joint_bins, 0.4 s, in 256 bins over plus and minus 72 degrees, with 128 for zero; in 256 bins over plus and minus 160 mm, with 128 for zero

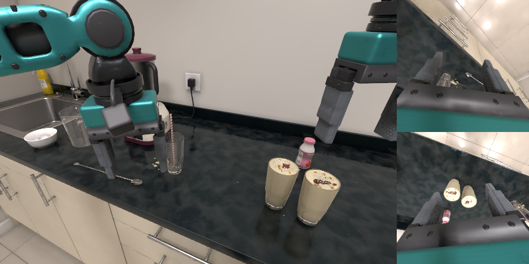R joints 12 118 21 122 -49 99 -126, 277 -326 1215, 2 -1 -100, 28 96 0, 83. L joints 107 12 -86 91 105 -94 68, 414 -29 1134, 5 -6 -100, 21 98 -4, 75. Torso joints 241. Camera 126 -32 1343, 83 -31 -47, -35 -94 0

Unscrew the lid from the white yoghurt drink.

166 121 83 136 105 124 186 163 119 131 129 139 110 146 79 203 128
